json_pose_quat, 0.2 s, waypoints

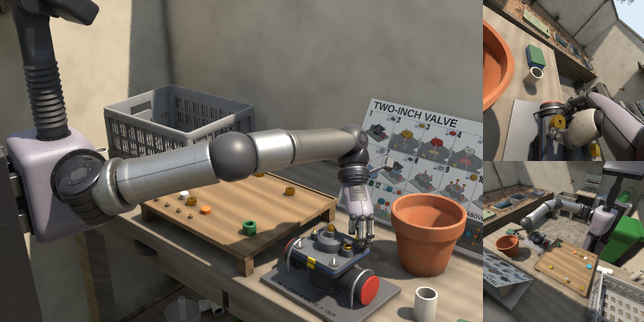R 534 -407 121, 0 1 -100, -52 -85 0, 18, tips 12 23 104, 20 54 105, 4 54 105, -8 34 50. Base. Camera -179 -1133 768, 47 78 -42, 85 -53 -4
{"arm": {"position": [0.534, -0.407, 0.121], "rotation": [0.002, -0.962, 0.272, 0.002], "gripper": 0.018, "thumb": [0.012, 0.023, 0.104], "index": [0.020, 0.054, 0.105], "middle": [0.004, 0.054, 0.105], "ring": [-0.008, 0.034, 0.050]}, "base": [0.000, 0.000, 0.000]}

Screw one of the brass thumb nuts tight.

{"arm": {"position": [0.534, -0.407, 0.122], "rotation": [0.003, -0.937, 0.349, 0.002], "gripper": 0.019, "thumb": [0.013, 0.022, 0.104], "index": [0.020, 0.056, 0.105], "middle": [0.004, 0.055, 0.105], "ring": [-0.008, 0.034, 0.051]}, "base": [0.001, 0.000, 0.000]}
